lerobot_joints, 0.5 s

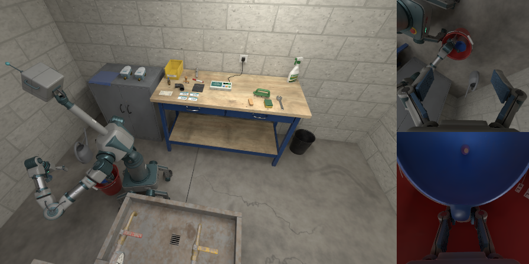R joints 52 16 -95 62 -151 51 94, 373 -93 150, 8 -3 -100, -33 -94 1, 20. L joints 98 50 -41 121 109 -115 8, 445 205 822, -8 -24 -97, 91 38 -16, 96. Torso joints 73. Base. Camera -483 987 1954, -6 -69 -72, -100 9 -1
{"right_j1.pos": 52.5, "right_j2.pos": 15.5, "right_j3.pos": -94.6, "right_j4.pos": 62.2, "right_j5.pos": -151.2, "right_j6.pos": 50.6, "right_j7.pos": 94.1, "right_grip.pos": 21, "left_j1.pos": 97.6, "left_j2.pos": 49.6, "left_j3.pos": -40.6, "left_j4.pos": 121.0, "left_j5.pos": 108.9, "left_j6.pos": -114.7, "left_j7.pos": 7.8, "left_grip.pos": 100, "t1.pos": 73.0, "forward.pos": 0.0, "left.pos": 0.0, "turn_left.pos": 0.0}

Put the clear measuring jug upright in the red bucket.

{"right_j1.pos": 50.9, "right_j2.pos": 11.5, "right_j3.pos": -94.3, "right_j4.pos": 52.7, "right_j5.pos": -151.0, "right_j6.pos": 45.4, "right_j7.pos": 91.9, "right_grip.pos": 0, "left_j1.pos": 97.6, "left_j2.pos": 49.6, "left_j3.pos": -40.6, "left_j4.pos": 121.0, "left_j5.pos": 108.9, "left_j6.pos": -114.7, "left_j7.pos": 7.8, "left_grip.pos": 100, "t1.pos": 72.8, "forward.pos": 0.1, "left.pos": -0.1, "turn_left.pos": 0.0}
